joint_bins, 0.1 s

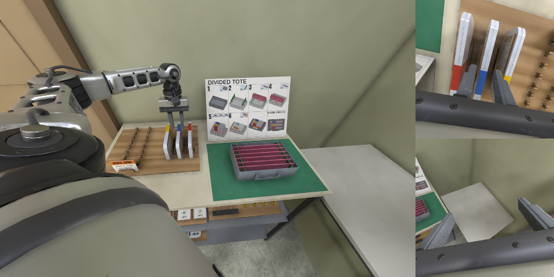R joints 19 110 36 117 -77 76 9, 376 -330 559, 87 4 -50, 27 -88 39, 110. L joints 66 82 -70 90 -85 92 -125, 370 470 134, -12 -13 -98, -74 68 0, 30. Torso joints 445. Base. Head 42 43. Camera 102 55 502, 55 49 -68, 67 -75 0

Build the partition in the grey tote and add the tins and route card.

128 128 128 128 128 128 128 255 125 128 127 128 127 123 127 69 128 128 128 128 128 128
